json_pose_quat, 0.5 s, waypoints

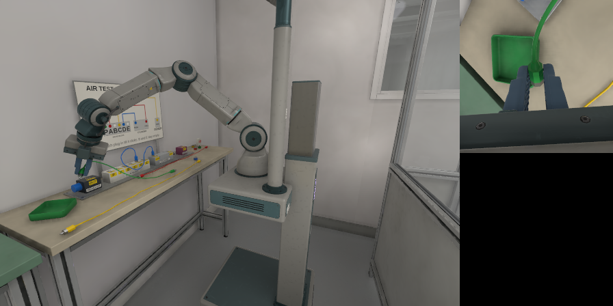R 524 454 138, 44 7 -90, -63 -69 -36, 15. Base. Camera -229 847 376, 42 -87 -25, -90 -43 -1
{"arm": {"position": [0.524, 0.454, 0.138], "rotation": [0.121, -0.899, 0.374, -0.193], "gripper": 0.015}, "base": [0.000, 0.000, 0.000]}

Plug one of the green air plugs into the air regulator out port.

{"arm": {"position": [0.573, 0.395, 0.147], "rotation": [0.082, -0.906, 0.140, -0.390], "gripper": 0.000}}
